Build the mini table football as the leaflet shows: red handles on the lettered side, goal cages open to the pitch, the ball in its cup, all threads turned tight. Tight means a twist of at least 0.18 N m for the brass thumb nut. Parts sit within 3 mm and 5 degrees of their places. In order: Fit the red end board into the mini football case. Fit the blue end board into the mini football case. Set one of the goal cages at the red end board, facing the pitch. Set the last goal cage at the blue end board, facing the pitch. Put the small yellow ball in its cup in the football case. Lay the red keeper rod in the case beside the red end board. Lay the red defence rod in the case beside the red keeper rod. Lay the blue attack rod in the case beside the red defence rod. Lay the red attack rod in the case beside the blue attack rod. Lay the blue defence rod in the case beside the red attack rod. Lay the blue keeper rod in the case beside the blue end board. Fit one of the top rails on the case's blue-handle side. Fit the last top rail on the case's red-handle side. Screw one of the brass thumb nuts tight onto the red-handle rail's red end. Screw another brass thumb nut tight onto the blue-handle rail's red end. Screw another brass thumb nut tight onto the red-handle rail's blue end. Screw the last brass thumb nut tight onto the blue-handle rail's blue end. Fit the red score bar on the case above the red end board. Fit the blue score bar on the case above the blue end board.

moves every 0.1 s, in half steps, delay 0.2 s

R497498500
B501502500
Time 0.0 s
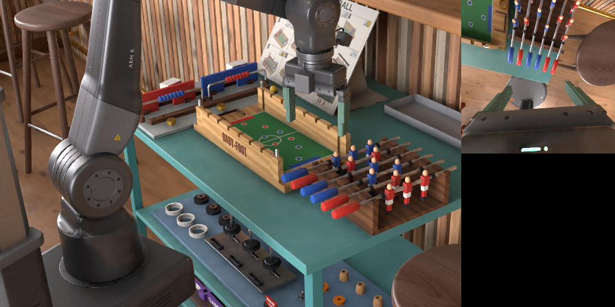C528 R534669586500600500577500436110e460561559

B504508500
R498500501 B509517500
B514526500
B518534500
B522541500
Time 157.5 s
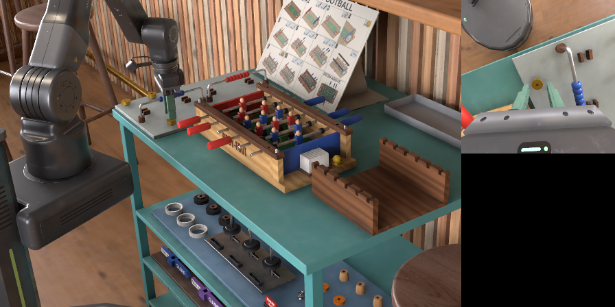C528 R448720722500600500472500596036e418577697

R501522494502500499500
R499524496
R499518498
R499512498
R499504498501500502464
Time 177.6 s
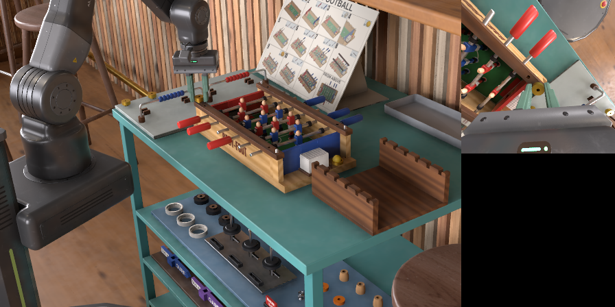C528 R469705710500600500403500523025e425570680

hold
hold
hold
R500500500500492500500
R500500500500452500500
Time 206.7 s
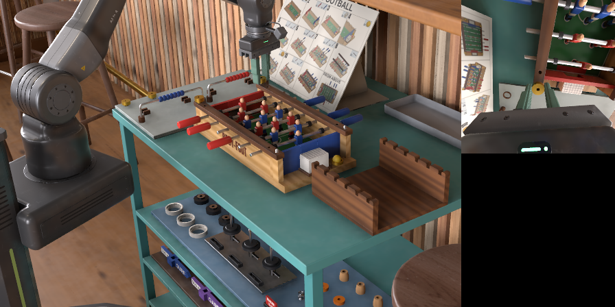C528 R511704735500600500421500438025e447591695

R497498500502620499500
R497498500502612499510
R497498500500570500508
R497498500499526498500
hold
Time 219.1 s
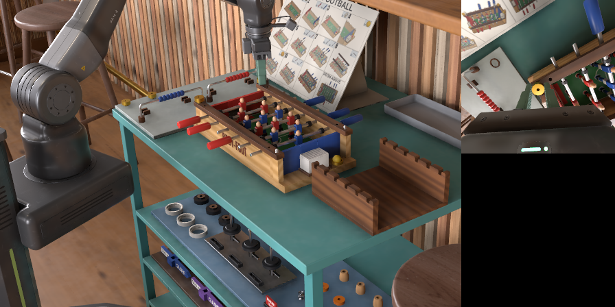C528 R511704735500600500499500400025e447591695

R498498501502620499500
R498500501502620499500
R498500501502622499500
R498500501502622499500
R498498501502620499500
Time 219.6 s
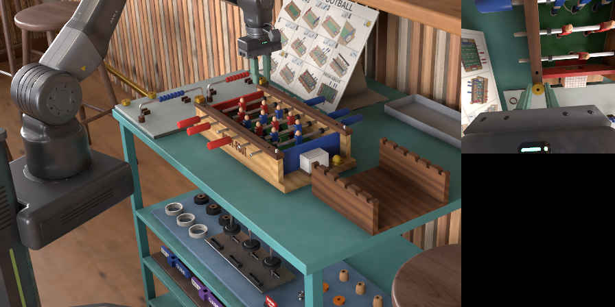C528 R511704735500600499410500457025e448591695

R498498501502612499510
R498498501502572499508
R498498501502528499500
hold
R499500498502492499500
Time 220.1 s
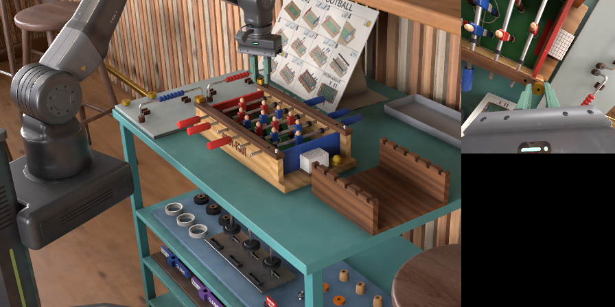C528 R511704735500600500414500552034e448591695

R499500498500452500500
R499498498499410498500
R499498498499390498500
R499498498500386500500
R499498498500386500500
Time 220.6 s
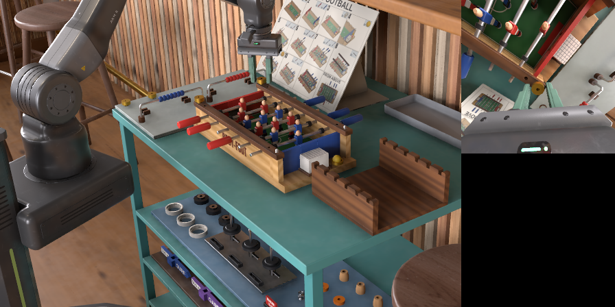C528 R511705735500600500402500521033e448591695

R499498498500386500500
R497498500500386500500
R497498500500386500500
R499498498500386500500
R499498498500386500500
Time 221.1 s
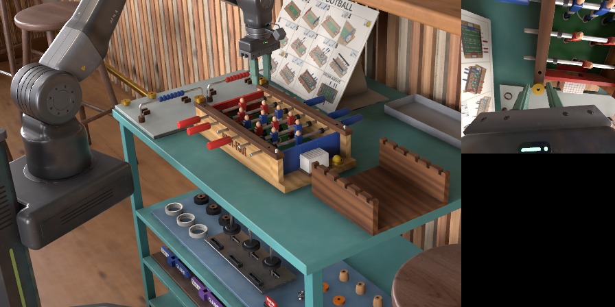C528 R511704735500600500434500425033e447591695

R499500498499386498500
R499500498499386498500
R498498501500386500500
R500498500500386500500
R499498498500386500500
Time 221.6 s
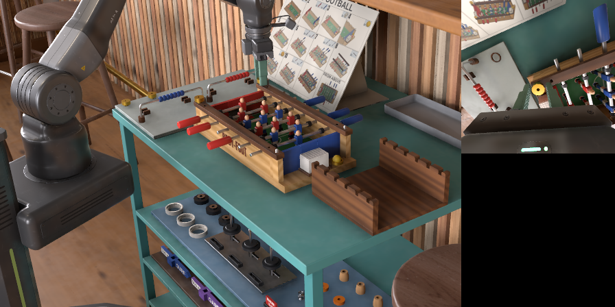C528 R511705735501600500533500406033e447591695

R499498498499386498500
R497498500499386498500
R497498500500386500500
R499498498500386500500
R499498498499386498500
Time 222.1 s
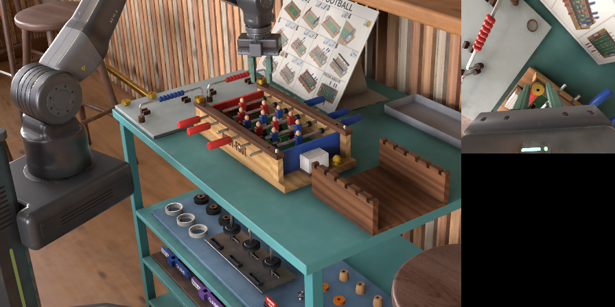C528 R511704735501600500599499483033e447591695

R499500498499386498500
R497498500500386500500
R499498498500386500500
R499498498499392498467
R499498498499432498500
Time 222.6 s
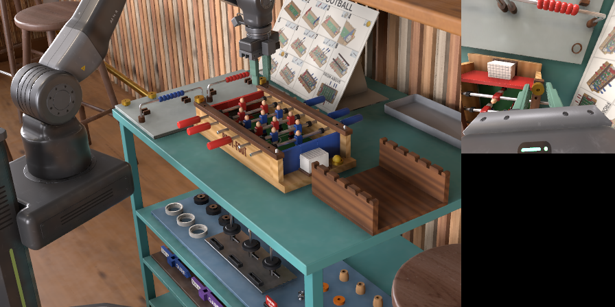C528 R511704735500600500554500584033e448591695

R498498501500476500500
hold
R500498500500508500500
R500498500500546500500
R500498500500588500500
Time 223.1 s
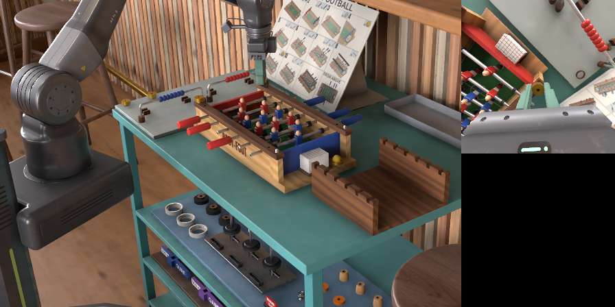C528 R511704735500600500516500599024e447591695

R500498500502608499500
R500498500502612499500
R500498500500614500500
R500498500500612500500
R499498498502610499500
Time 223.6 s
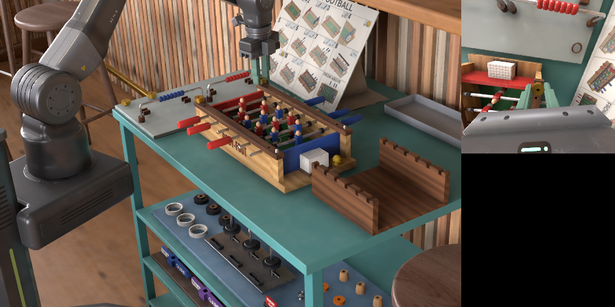C528 R511704735500600500578500562024e448591695

R499498498502612499500
R497498500500612500500
R497498500500610500500
R497498500500610500500
R497498500502604499500
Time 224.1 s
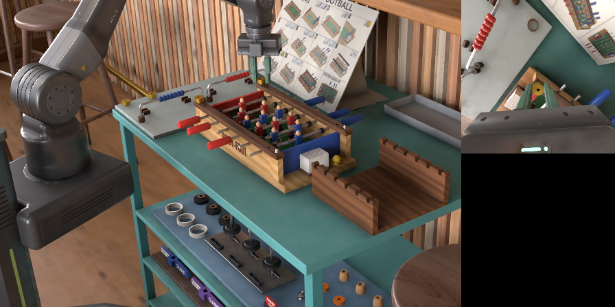C528 R511705735500600500589500455024e448591695

R497498500502566499500
R497498500501524502500
hold
R498498501500500500500
hold
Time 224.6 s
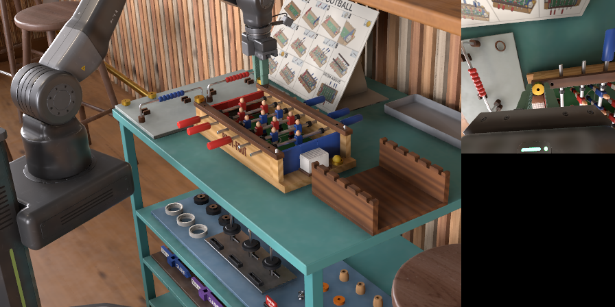C528 R511705735500600500548500412023e448591695

hold
R498498501500542500500
R498498501500582500500
R498498501500598500500
R498498501502600499500
R498498501502602499500
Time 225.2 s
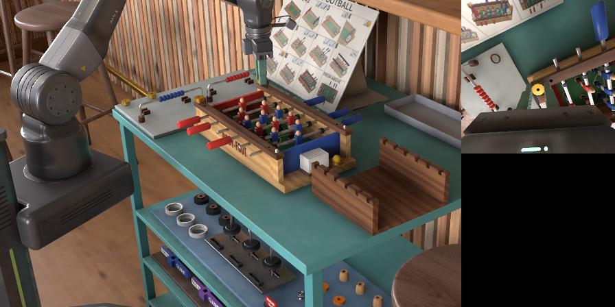C528 R511705735500600500511500401023e448591695

R498498501502598499500
R497498500500474500500
hold
hold
hold
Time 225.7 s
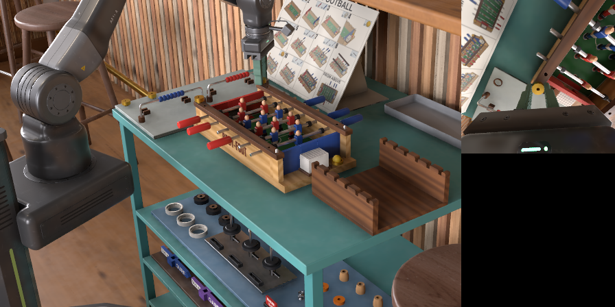C528 R510705735501600500472500404023e447591695

hold
R500498500500546500500
R500498500500594500500
R499498498502614499500
R499498498502616499500
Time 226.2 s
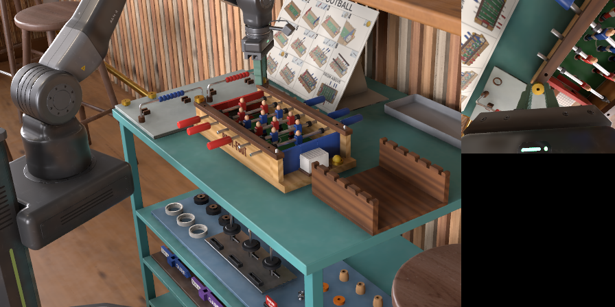C528 R511705735500600499447500415024e448591695

R499498498502616499500
R499498498500610500511
R499498498500570500500
hold
hold
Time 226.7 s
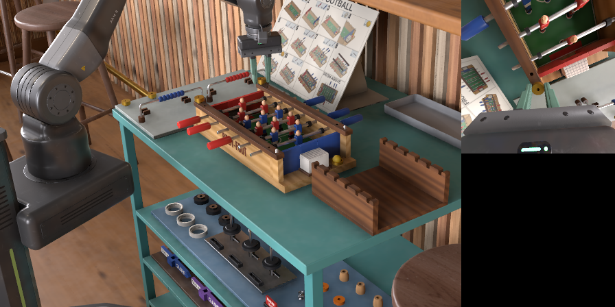C528 R511705735500600500401500488025e448591695

hold
hold
R497498500
R497488500
R497478500
R499474498
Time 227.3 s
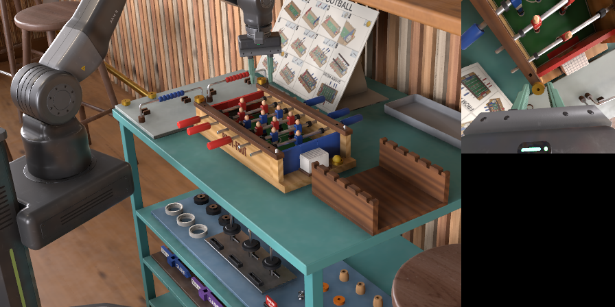C528 R511704735500600500400500493036e447591694

R497478500
R486488505500490500500
R472496512500478500500
R446498523500456500500
R421498533500436500500
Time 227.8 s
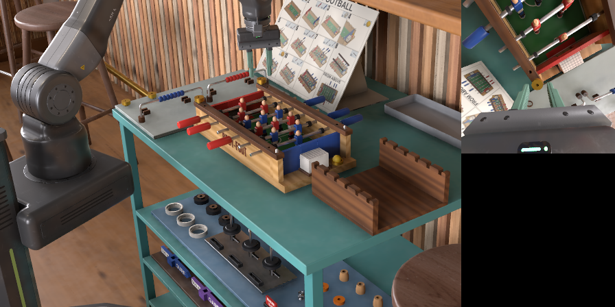C528 R509700736500600500401500488036e445588694

R402498542500422500500
R396498543500416500500
R394498544500414500500
R394500544500412500500
R394498544500412500500
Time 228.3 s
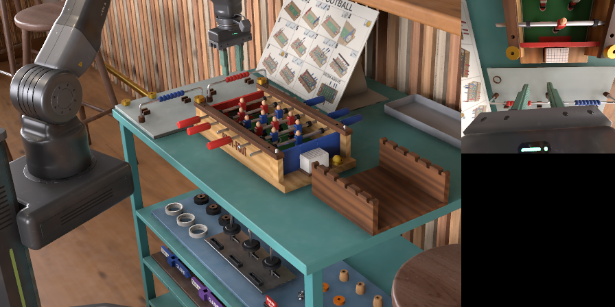C528 R489700745501600500423501436036e434583697

R394498544500414503500
R394500544500414503500
R394504544500414500500
R394518544500414500500
R398532542500414503500
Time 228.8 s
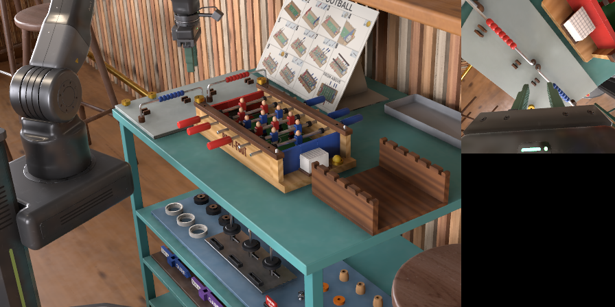C528 R460700757501600500494500400036e418580701

R407550541500420503500
R419560534501432502500
R444564522501454502500
R468556510500474500500
R488538504
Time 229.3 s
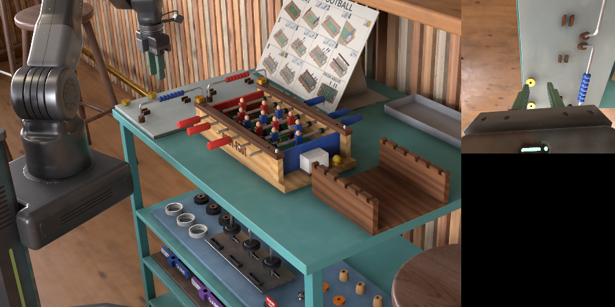C528 R434710769500600500564500423036e406585711

R497520500503498500500
R500508497
R500502497500500500500
hold
hold
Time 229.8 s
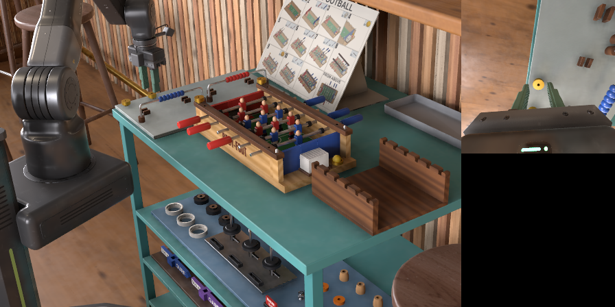C528 R430720770500600500573500431036e404590716

hold
hold
hold
R502496496
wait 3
R502504499
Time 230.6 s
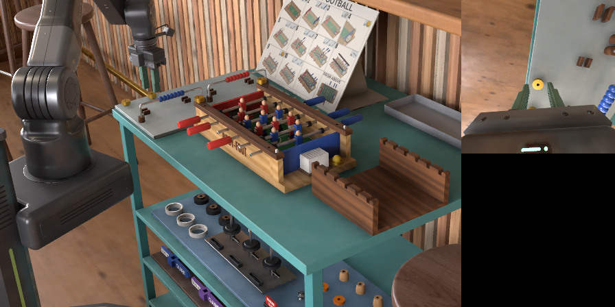C528 R430720770500600500573500431036e404590716

R502510499
R502518499
R500522497
R499518498
R499510498503500500500
